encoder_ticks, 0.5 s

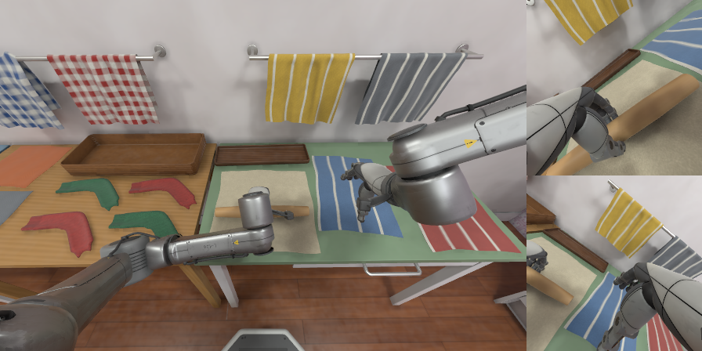R joints -49 146 47 141 -137 54 -64, 461 -238 1012, 17 0 -99, 99 0 17, 104, tips 9 -10 133, 25 112 135, 7 113 135, -11 113 131. L joints 37 22 -68 117 1 -98 79, 534 1 836, 9 0 -100, -100 0 -9, 36, tips 14 -24 134, 24 -76 135, 6 -76 135, -11 -76 131. Torso joints 727. Base. Head 0 46. Camera 136 -1 1427, 70 0 -72, 0 -100 0
1485,3709,2580,3649,485,2664,1319,104,9,-10,133,25,112,135,7,113,135,-11,113,131,2466,2301,1278,3384,2055,929,2951,36,14,-24,134,24,-76,135,6,-76,135,-11,-76,131,727,0,0,2048,2048,2569

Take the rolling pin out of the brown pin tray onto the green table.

1485,3709,2580,3649,484,2664,1319,104,9,-10,133,25,112,135,7,113,135,-11,113,131,2465,2299,1276,3376,2052,935,2952,21,15,-52,126,23,-61,131,6,-68,132,-11,-73,130,727,0,0,2048,2048,2569
